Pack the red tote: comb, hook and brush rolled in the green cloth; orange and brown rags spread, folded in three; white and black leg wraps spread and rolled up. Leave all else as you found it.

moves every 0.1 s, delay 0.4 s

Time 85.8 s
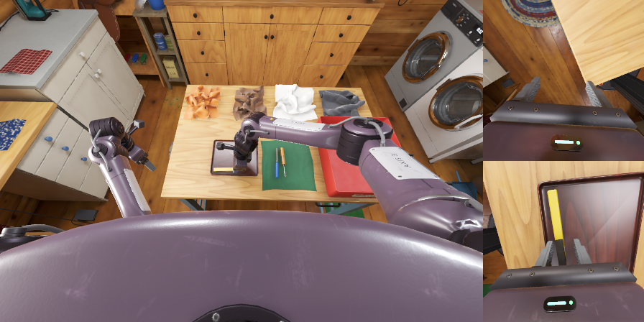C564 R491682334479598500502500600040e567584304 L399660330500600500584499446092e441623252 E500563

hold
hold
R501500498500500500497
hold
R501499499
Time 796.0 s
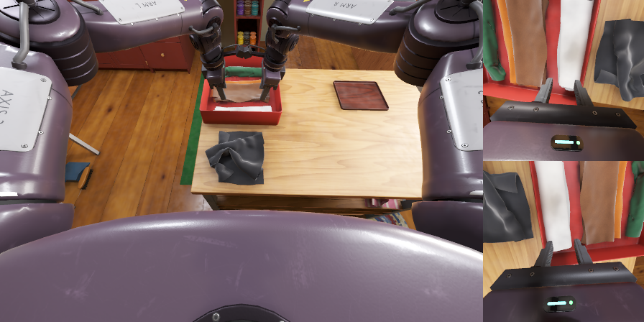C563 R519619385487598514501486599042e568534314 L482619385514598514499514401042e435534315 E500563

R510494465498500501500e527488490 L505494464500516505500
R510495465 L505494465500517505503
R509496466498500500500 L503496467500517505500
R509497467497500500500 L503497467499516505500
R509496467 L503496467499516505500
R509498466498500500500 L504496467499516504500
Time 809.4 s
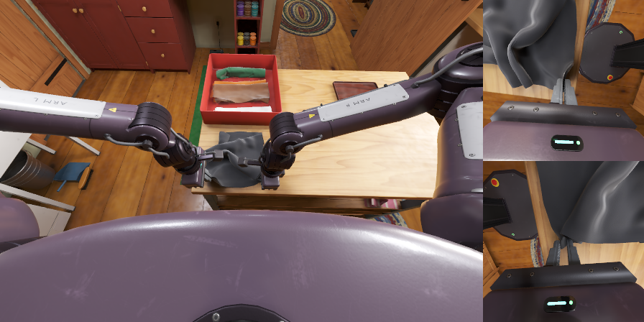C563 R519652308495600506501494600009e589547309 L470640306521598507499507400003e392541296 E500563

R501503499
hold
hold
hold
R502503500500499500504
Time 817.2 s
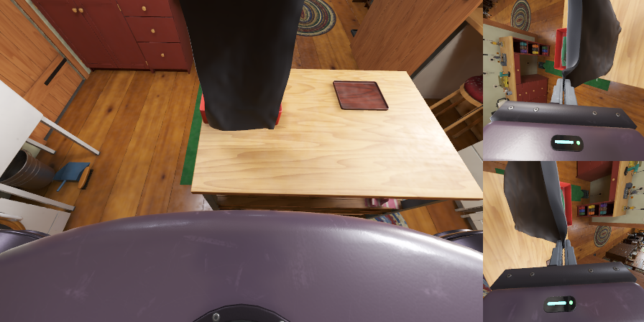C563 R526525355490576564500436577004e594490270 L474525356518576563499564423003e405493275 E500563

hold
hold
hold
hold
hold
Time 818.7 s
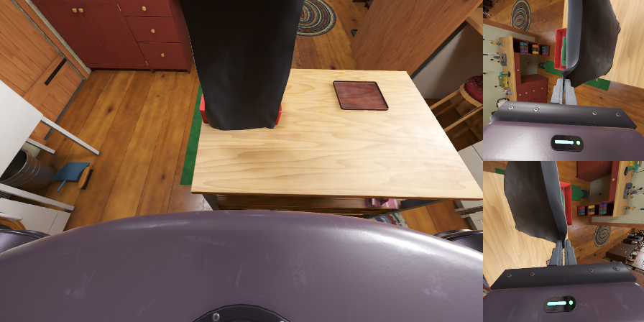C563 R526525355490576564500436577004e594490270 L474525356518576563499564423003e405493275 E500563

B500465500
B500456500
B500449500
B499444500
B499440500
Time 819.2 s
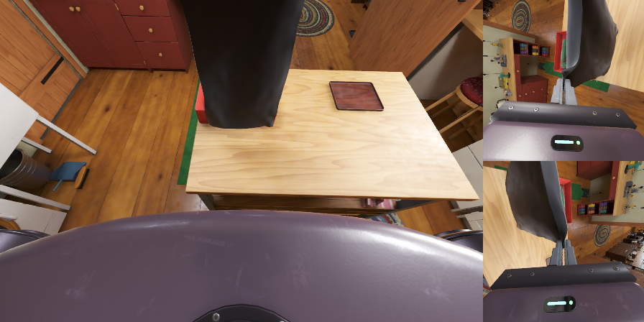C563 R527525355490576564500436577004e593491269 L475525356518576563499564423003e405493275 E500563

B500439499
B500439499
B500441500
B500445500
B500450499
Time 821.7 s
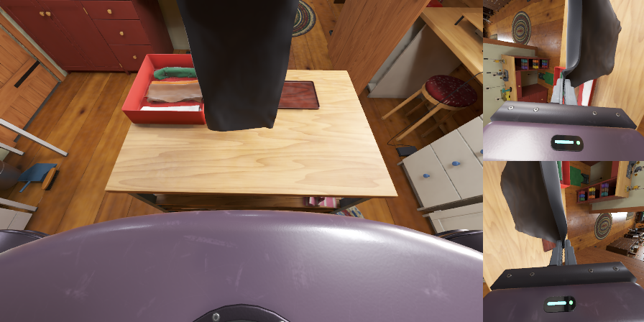C563 R524526358490576564500436576004e589490274 L472526358518576563499564423003e401495278 E500563

R499504546505500500500e493501508 L500504547505500500500
R500502544505500500500e493500507 L500502544506500500500
R499500541505500501500e492501508 L500500541506500500500
R499500541506500501500 L500500540505500500500
R500502543506500500500 L500502542505499500500e510501508
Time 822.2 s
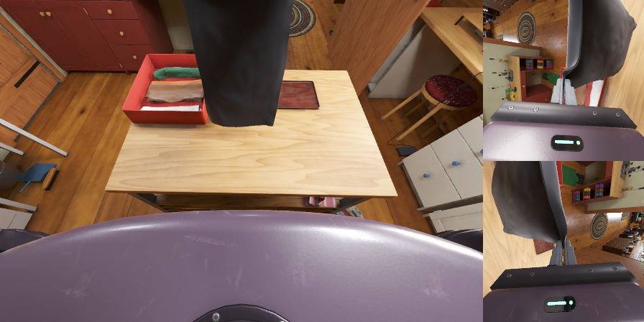C563 R524527375490572568500431573004e583492282 L472527376518572567499568427003e406496285 E500563

R500502545505500500500 L500503545505499499500e511501508
R499503544505500500500 L500503544505500499500
R499505537504500500500 L500505537504500500500
R499506529504500500500 L500506529504500500500
R500506526504500500500 L500507526504500500500
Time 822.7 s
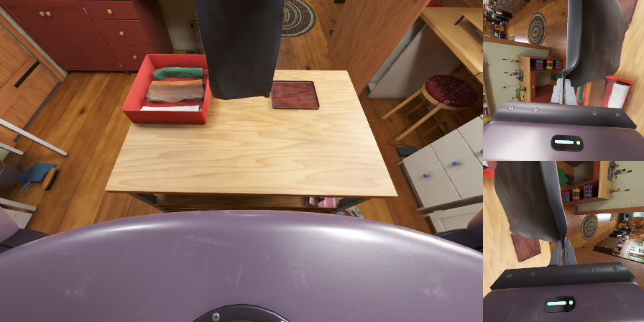C563 R524527400490565575500425566004e575495292 L472527401517565574500575434003e415499294 E500563

R500507526503500501500 L500507526504500500500
R500509528503500501500 L501508527503500500500
R500509529503500500500 L500509528503500500500
R500508529503500500500 L500509529503500500500
R500508527503500500500e493503504 L499508527503500500500
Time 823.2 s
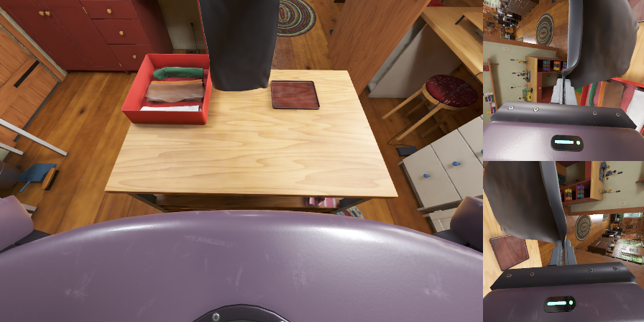C563 R524530414490561579500421561004e568501300 L472530414518560578499579439003e421504301 E500563

R500511521 L500510522
R500513516 L500512517
R500513515 L500514515
R500514515 L501514515
R499515516 L500515515
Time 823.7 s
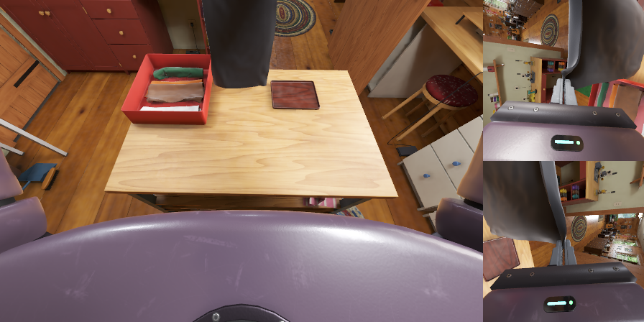C563 R524535427490558581500418558004e561507305 L472534427518557581499582443003e429510307 E500563

R500514515 L500514515
R500509511 L500509511
R500504504 L500505503
R501507491 L500507491
R500513480499500500500 L500513481499500500500e467484485
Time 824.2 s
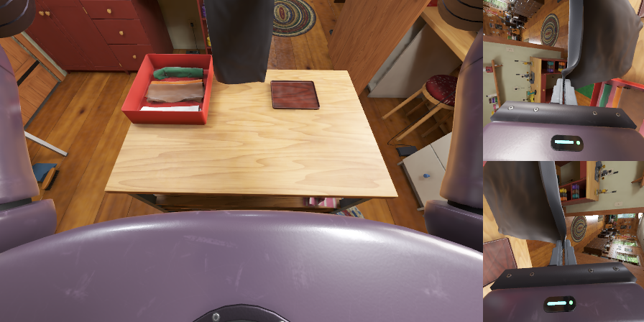C563 R524542434490557581500418558004e556514310 L472542434518556581499582443003e434516311 E500563

R500516476498500500500 L501516477498500500500
R500517477498500500500 L501518477497500500500
R500519479498500500500e526487486 L500519479
R500519480498500500500e524488486 L500519479498500500500
R500519479498500500500e523490486 L500519478498500500500
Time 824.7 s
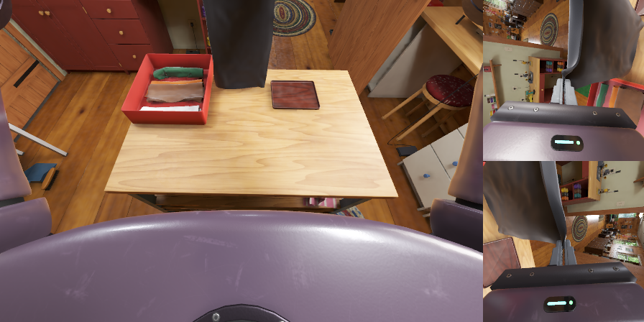C563 R524547427490558581500419559004e565511307 L472546427518557580499581442003e425513308 E500563

R500519477498500500500 L500518478498500500500
R500522475497500500500 L501522476498500500500
R500526475497500500500 L501526475497500500500
R500529475497500500500 L500529475497500500500
R500529474 L500529475497499500500e482498488
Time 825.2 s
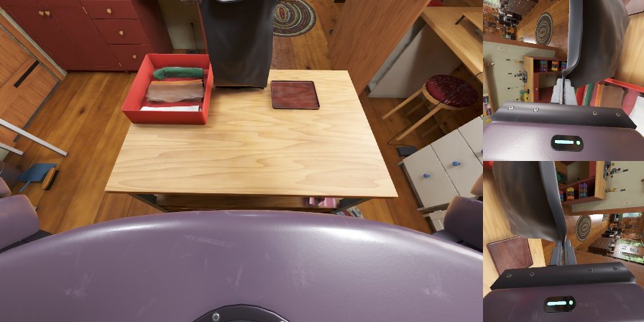C563 R524557412490561579500421561004e575508302 L472557412517560578500579439003e413512304 E500563

R500528474498500500500 L500529474e484498488
R501528474497500500500 L501528473497500501500
R501529474497500500500e513498491 L501529473497500501500
R500529474497500500500e512497491 L500529474497500500500
R500529474497500500500e511499492 L499529475497500500500
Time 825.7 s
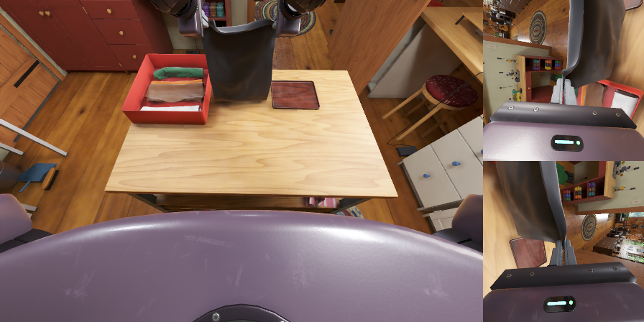C563 R524570398490564576500423564004e584509299 L471570398517563576500577436003e405514300 E500563

R500529473497500500500 L500529474497500501500
R500528473497500500500 L501529474497499501500
R501528474497500500500 L501528474497499500500
R501529474497500500500 L500528474e492501494
R500529473497500500500 L500529473497500500500
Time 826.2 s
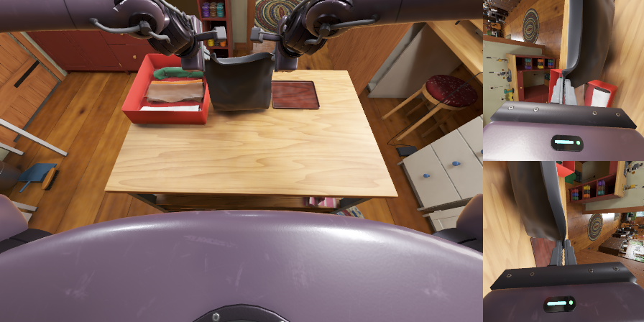C563 R524585382490567573500426568004e589511298 L471585383516567573499574432003e400517299 E500563

R500528473497500500500e508509500 L500529473497500501500
R500528474497500499500e508512502 L500529474497500501500
R500529474497500499500 L501528474497500500500
R500529474497500500500 L500529474497499500500
R500528473497500500500 L500529474497499500500
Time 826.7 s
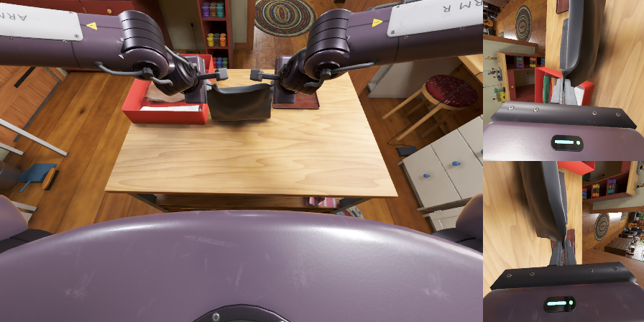C563 R524600367490571570500430571004e593516299 L471600367515570570499571429003e397520299 E500563

R500528473497501500500 L500529473497500501500e497511503
R500529473497500500500e500515506 L500528473497500501500e496517504
R500528474497500500500e502519507 L500528473497499500500e499516505
R501528474e497515508 L500529473497500500500e501516506
R501529473498500500500e493514509 L500529474498500501500e499522505
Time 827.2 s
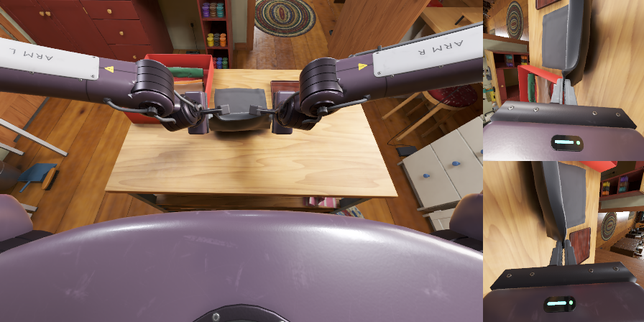C563 R524615351491574567500433574004e593523302 L471615352514573567499567426003e396526301 E500563

R500529473497500500500e497523508 L500529474498500500500e500523506
R500529474497500500500e497526508 L499529473497500500500
R502529474497500500500 L499529473497500501500
R502528474497500500500 L500528475497499501500
R502523479 L499523479
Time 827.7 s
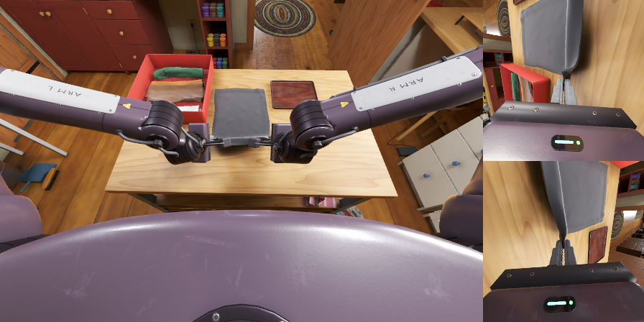C563 R523629336491577564500436577004e592534307 L471629336513576564500564423003e396538305 E500563

R502517484498500499500 L498517483498500500500
R502514486 L498515485498500500500
R503515487498500500500 L497515486498499501500e507515506
R504515487498500500500e493512503 L498515487498499501500
R504514488498500500500e493513504 L498514488498499501500
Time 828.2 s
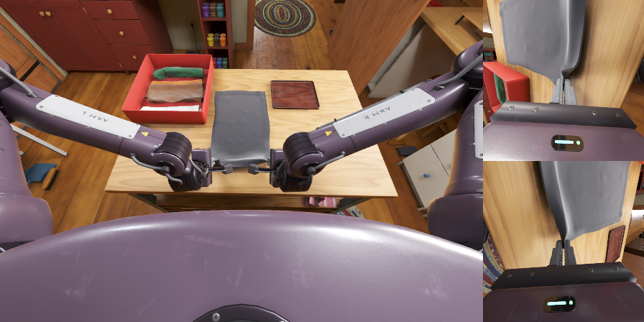C563 R523641322492579561500439579004e588544311 L471641323512579561500561421003e400546308 E500563

R502510494498500500500e496511502 L497510493
Re499508501
Le498503500
hold
hold
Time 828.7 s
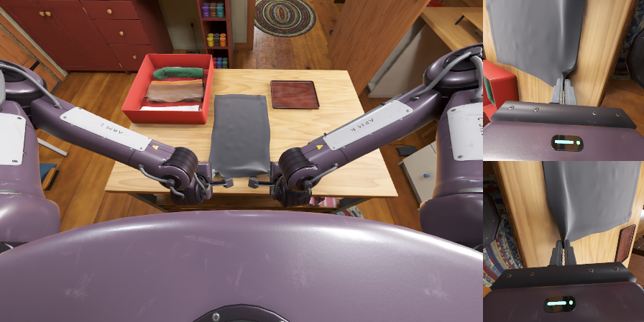C563 R524647315492581559500441581004e585549312 L471647315510580559500559419003e403552310 E500563

hold
hold
R502503502 L497503502
hold
L497503502
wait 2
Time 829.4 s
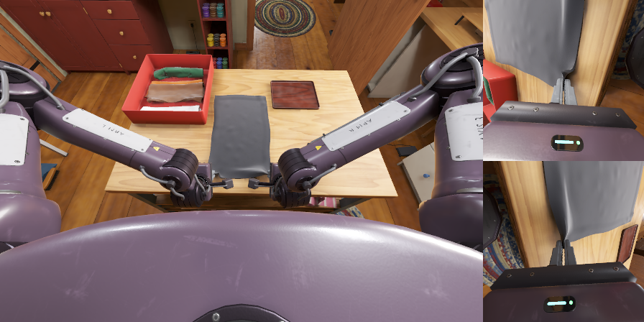C563 R524647315492581558500442581004e585549313 L471647315510580559500559419003e403552311 E500563

R503502502500500500510 L498503502500500500510
R503502502500500500522 L498502502500500500523
R502502502 L498501502
R502501503
L497502502
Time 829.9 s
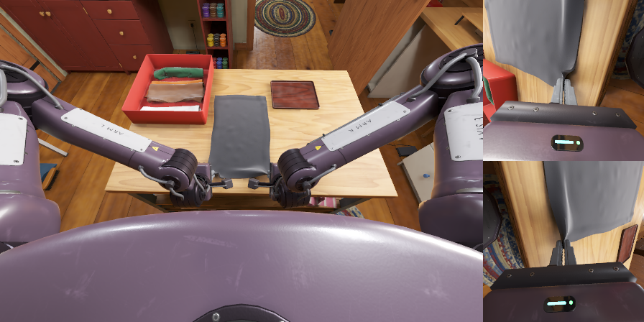C563 R524647315492581558500441581004e585549313 L470647316510580559500559419003e403552310 E500563

hold
hold
R503503502 L498503502
R503499500499500500500 L498499499498500500500
R503495497497500501503 L498495496497501499503
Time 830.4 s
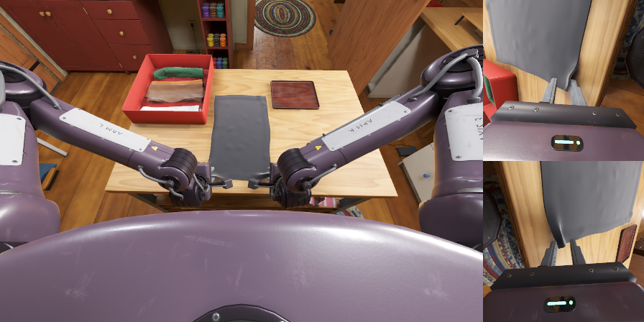C563 R523646315492581558500441581026e585549313 L470647315510580559500559419026e403552310 E500563

R503494495497499501500 L497494494497501499500
R503493495497499501504 L497494495497500500504
R503493495497499501500 L498494495497500500500
R502494497496500501503 L499494497496500499503
R497492500491500501500 L503492500491500499500
R493490504485499501500 L507490504485500499500
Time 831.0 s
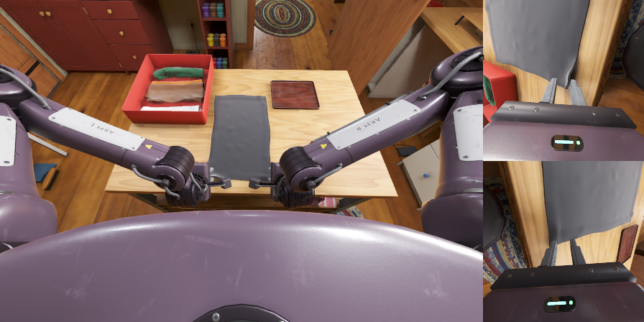C563 R523643312490583556500444583030e588548311 L470643313511582556500556417029e400552308 E500563

R491489507483499501500 L508489507483500499500
R490488507483500501505e504481495 L509488507483501499505
R490487506483500501500e502481496 L510487506483501500500
R491488506484499501500 L509488506484500499500
R494493504490499501500 L506493504490500499500
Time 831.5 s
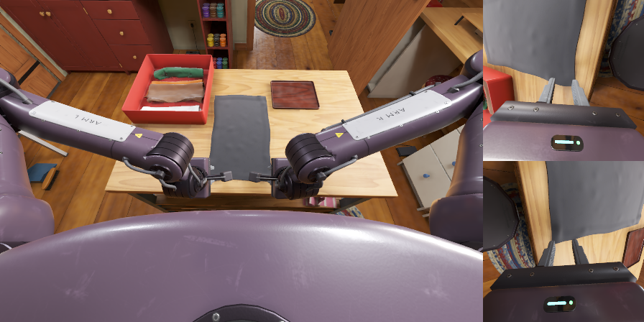C563 R521637311488591540500459591033e595542307 L473637312513590541500541409033e396547306 E500563

hold
hold
hold
hold
hold
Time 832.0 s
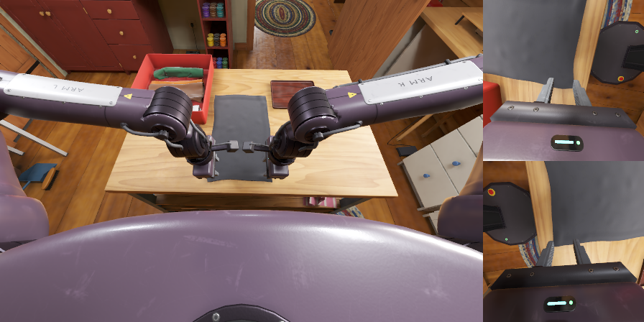C563 R517630313486598517500483599038e595537305 L477631314514598517500517401038e397543306 E500563

L501502502
hold
hold
hold
R498512501498500500500 L501512501498500500500
R495522500495500500500 L502522502496500500500
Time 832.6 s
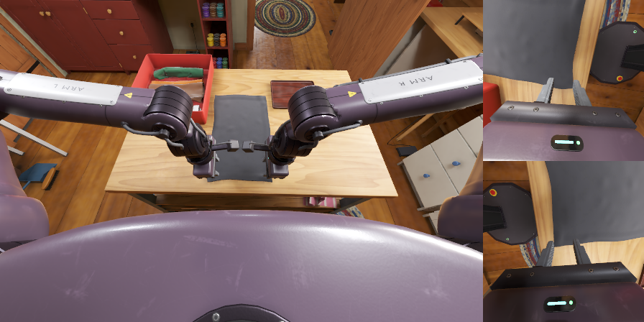C563 R517630313486597517500483599038e595537305 L477631314514597517500517402038e397543306 E500563

R494526500494500500500 L503525503495500500500
R494525501495500500500 L503525503495500500500e506508505
R494524500495500500500 L503525502495500500500
R495523499495500500500 L503524502495500500500
R497518500 L501518501
